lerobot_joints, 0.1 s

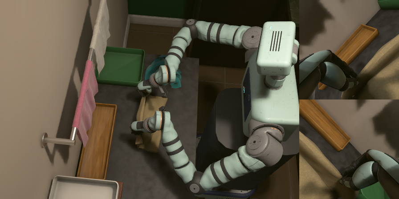R joints 66 40 -61 107 68 -103 109, 516 -72 94, 1 2 -100, 100 -2 1, 0, tips 12 28 104, 18 40 105, 3 41 104. L joints 43 27 -30 108 58 -116 85, 521 116 93, 1 -2 -100, -100 1 -1, 0, tips 12 -26 105, 17 -39 104, 3 -37 105. Torso joints 282. Base. Camera 439 671 1471, 3 -46 -89, -100 -9 2
{"right_j1.pos": 65.8, "right_j2.pos": 39.6, "right_j3.pos": -61.4, "right_j4.pos": 106.6, "right_j5.pos": 68.0, "right_j6.pos": -103.3, "right_j7.pos": 109.1, "right_grip.pos": 0, "right_thumb_x.pos": 12.4, "right_thumb_y.pos": 28.0, "right_thumb_z.pos": 104.4, "right_index_x.pos": 17.9, "right_index_y.pos": 40.1, "right_index_z.pos": 104.8, "right_middle_x.pos": 3.3, "right_middle_y.pos": 40.6, "right_middle_z.pos": 104.2, "left_j1.pos": 43.2, "left_j2.pos": 26.8, "left_j3.pos": -30.2, "left_j4.pos": 108.0, "left_j5.pos": 58.5, "left_j6.pos": -116.5, "left_j7.pos": 85.2, "left_grip.pos": 0, "left_thumb_x.pos": 12.4, "left_thumb_y.pos": -26.3, "left_thumb_z.pos": 104.9, "left_index_x.pos": 16.8, "left_index_y.pos": -39.1, "left_index_z.pos": 104.4, "left_middle_x.pos": 2.7, "left_middle_y.pos": -37.2, "left_middle_z.pos": 104.6, "t1.pos": 282.2, "forward.pos": 0.0, "left.pos": 0.0, "turn_left.pos": 0.0}

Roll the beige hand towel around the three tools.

{"right_j1.pos": 66.4, "right_j2.pos": 40.3, "right_j3.pos": -61.1, "right_j4.pos": 109.3, "right_j5.pos": 70.4, "right_j6.pos": -106.1, "right_j7.pos": 111.6, "right_grip.pos": 0, "right_thumb_x.pos": 14.5, "right_thumb_y.pos": 46.2, "right_thumb_z.pos": 97.8, "right_index_x.pos": 15.9, "right_index_y.pos": 28.4, "right_index_z.pos": 99.2, "right_middle_x.pos": 3.8, "right_middle_y.pos": 37.6, "right_middle_z.pos": 102.6, "left_j1.pos": 43.1, "left_j2.pos": 26.5, "left_j3.pos": -29.4, "left_j4.pos": 110.6, "left_j5.pos": 61.0, "left_j6.pos": -120.8, "left_j7.pos": 87.7, "left_grip.pos": 0, "left_thumb_x.pos": 14.1, "left_thumb_y.pos": -45.6, "left_thumb_z.pos": 98.8, "left_index_x.pos": 16.2, "left_index_y.pos": -27.7, "left_index_z.pos": 98.9, "left_middle_x.pos": 4.1, "left_middle_y.pos": -33.8, "left_middle_z.pos": 102.8, "t1.pos": 282.2, "forward.pos": 0.0, "left.pos": 0.0, "turn_left.pos": 0.0}
